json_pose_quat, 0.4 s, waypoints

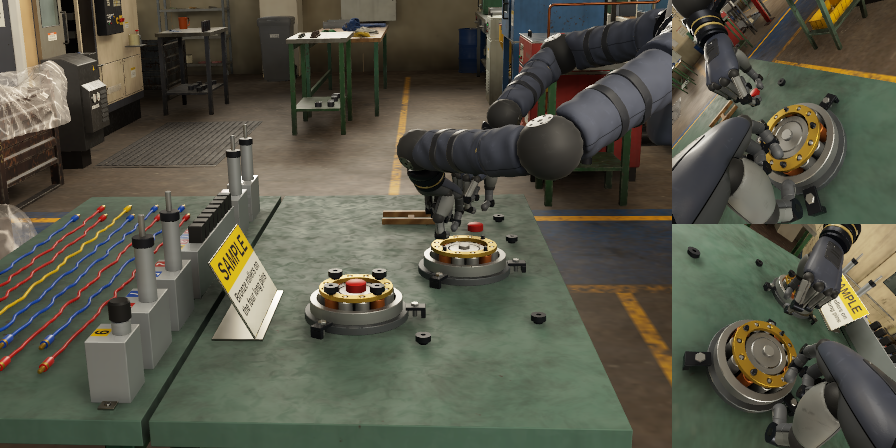R 457 -18 947, 4 6 -100, 40 91 7, 15, tips 18 25 107, 18 68 108, 6 43 68, -10 41 60, -22 41 54. L 480 158 947, -1 -6 -100, 16 98 -6, 15, tips 17 -25 107, 18 -68 108, 7 -43 68, -10 -42 59, -22 -40 53. Base. Camera 148 1788 1435, 31 -91 -27, -95 -32 -3
{"right": {"position": [0.457, -0.018, 0.947], "rotation": [0.011, 0.206, 0.978, 0.035], "gripper": 0.015, "thumb": [0.018, 0.025, 0.107], "index": [0.018, 0.068, 0.108], "middle": [0.006, 0.043, 0.068], "ring": [-0.010, 0.041, 0.060], "little": [-0.022, 0.041, 0.054]}, "left": {"position": [0.480, 0.158, 0.947], "rotation": [0.001, -0.082, -0.996, 0.032], "gripper": 0.015, "thumb": [0.017, -0.025, 0.107], "index": [0.018, -0.068, 0.108], "middle": [0.007, -0.043, 0.068], "ring": [-0.010, -0.042, 0.059], "little": [-0.022, -0.040, 0.053]}, "base": [0.000, 0.000, 0.000]}

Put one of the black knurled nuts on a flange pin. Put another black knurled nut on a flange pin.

{"right": {"position": [0.455, -0.027, 0.953], "rotation": [0.010, 0.206, 0.978, 0.034], "gripper": 0.016, "thumb": [0.017, 0.025, 0.107], "index": [0.017, 0.068, 0.108], "middle": [0.006, 0.044, 0.074], "ring": [-0.010, 0.041, 0.063], "little": [-0.022, 0.040, 0.058]}, "left": {"position": [0.482, 0.167, 0.953], "rotation": [0.002, -0.082, -0.996, 0.032], "thumb": [0.017, -0.025, 0.106], "index": [0.018, -0.069, 0.108], "middle": [0.007, -0.044, 0.074], "ring": [-0.010, -0.041, 0.065], "little": [-0.022, -0.039, 0.058]}}
